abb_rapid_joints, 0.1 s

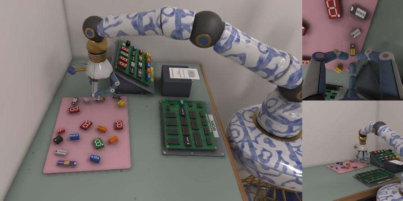R joints 3 59 -18 48 16 75 86, 677 -107 37, 0 0 -100, -21 -98 0, 23, tips 0 -19 133, 17 9 132, -17 10 132. Torso joints 483. Base. Camera 524 604 594, -3 -78 -63, -100 0 6
MoveAbsJ [2.6,59.1,-18.2,47.5,15.9,75.3,85.6], vmax, fine, tool0;
g_MoveTo 22.9;
Set_thumb [0.0,-19.5,132.7];
Set_index [17.1,9.4,132.3];
Set_middle [-16.8,9.8,132.4];
Set_torso [483.3];
Set_base [0.0,0.0,0.0];

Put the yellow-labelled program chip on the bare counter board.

MoveAbsJ [2.7,59.2,-17.9,49.4,16.2,73.0,85.1], vmax, fine, tool0;
g_MoveTo 23.2;
Set_thumb [0.0,-19.6,132.7];
Set_index [17.2,9.3,132.2];
Set_middle [-17.4,9.5,132.3];
Set_base [0.2,0.0,0.0];
